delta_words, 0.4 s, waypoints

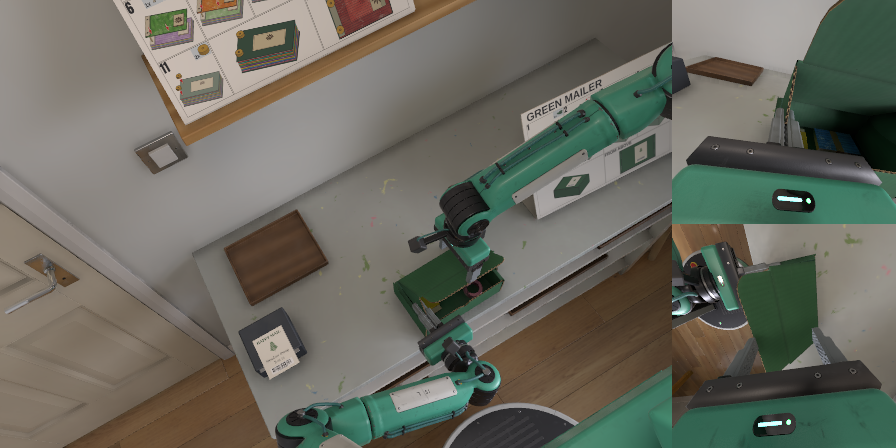R 118 957 426, 0 100 -1, -50 1 87, 81. L 38 1099 377, -51 15 85, 86 -2 52, 2. Base. Camera 1186, -12 87 48, 99 14 0

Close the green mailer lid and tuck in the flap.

R right 7 down 42 near 10 tipaway 0 close 3 L left 1 down 2 tipnear 1 close 2 B500500500
